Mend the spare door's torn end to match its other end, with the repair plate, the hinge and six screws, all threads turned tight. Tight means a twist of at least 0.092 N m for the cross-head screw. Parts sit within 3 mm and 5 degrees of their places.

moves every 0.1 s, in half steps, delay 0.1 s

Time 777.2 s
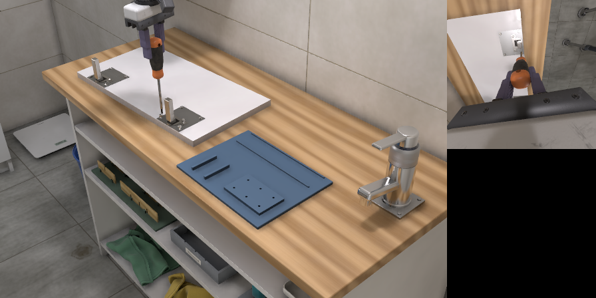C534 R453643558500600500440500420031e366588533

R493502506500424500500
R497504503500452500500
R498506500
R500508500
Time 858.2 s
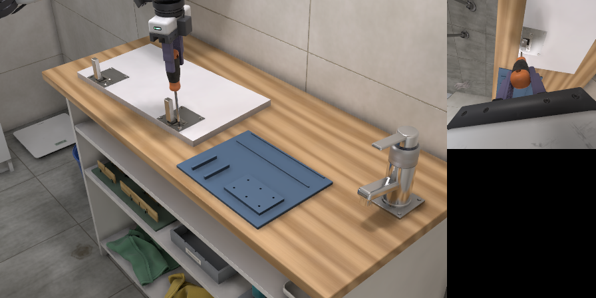C534 R466645545500600500530500595031e376595534

R499500504500384500500
R501500504500384500500
R499500504500384500500
R499498504500384500500e499492496
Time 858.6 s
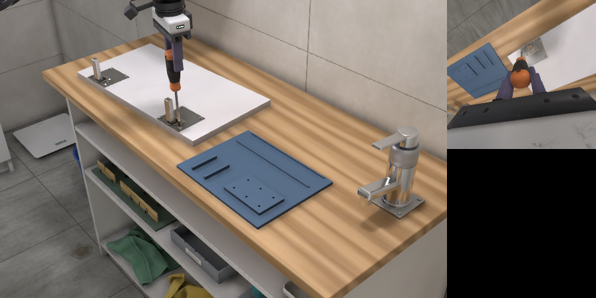C534 R466645545500600500446500584031e376591533

R497498503500384500500
R497500503498384500500e497512505
R497498503500384500500
R497500503500382500500e496502501
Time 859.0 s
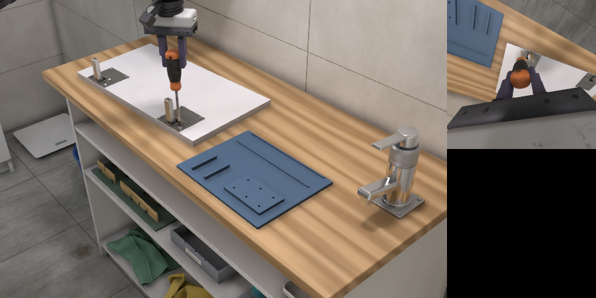C534 R466645546501600499401501514031e376590532

R496500499500390500500e497508503
R498506499498432500500
R500510500498484500500
R502506500500546500500
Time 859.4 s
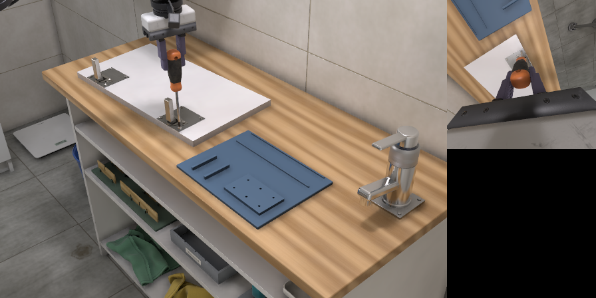C534 R465646546500600499412500453031e375591533

R504502499502594500500
R504502499500616500500
R504502499500618500500
R503502497500618500500
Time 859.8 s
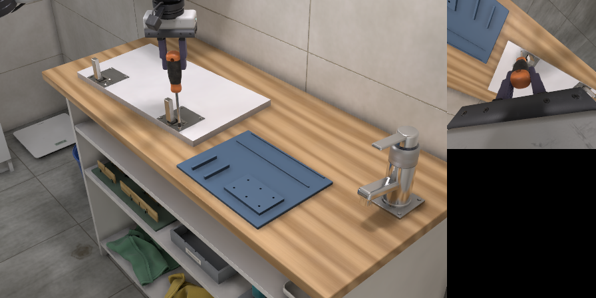C534 R466646546500600500402500519031e376594534

R503502495500620500500e503512503
R501502496500620500500
R499502496500618500500
R499502496500618500500
